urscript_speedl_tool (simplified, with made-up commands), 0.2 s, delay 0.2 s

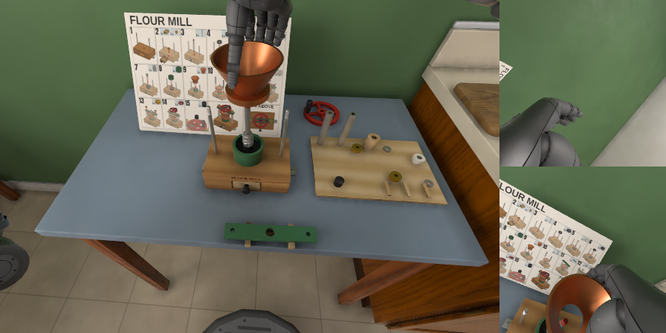R -11 197 374, -13 99 0, 24 3 97, 96, tips 15 -16 121, 21 112 120, 4 107 125, -12 106 122, -28 104 103. L -422 170 203, 0 -100 0, 20 0 -98, 96, tips 15 11 123, 21 -104 125, 4 -105 125, -12 -105 122, -28 -103 103. Base. Head 4 45. Camera 1291, 0 79 62, 100 1 0

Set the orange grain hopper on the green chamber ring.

right: speedl(in_tool([-0.001, -0.002, 0.002, 0.00, 0.00, 0.00]), a=5)
right: rq_move(2)
right: set_thumb([0.000, 0.000, 0.000])
right: set_index([0.000, 0.000, 0.000])
right: set_middle([0.000, 0.000, 0.000])
right: set_ring([0.000, 0.000, 0.000])
right: set_little([0.000, 0.000, 0.000])
left: speedl(in_tool([-0.002, 0.000, 0.000, 0.00, 0.00, 0.00]), a=5)
left: rq_move(0)
left: set_thumb([0.000, 0.000, 0.000])
left: set_index([0.000, 0.000, 0.000])
left: set_middle([0.000, 0.000, 0.000])
left: set_ring([0.000, 0.000, 0.000])
left: set_little([0.000, 0.000, 0.000])
set_base([0.000, 0.000, 0.00])
set_head([0.00, 0.00])
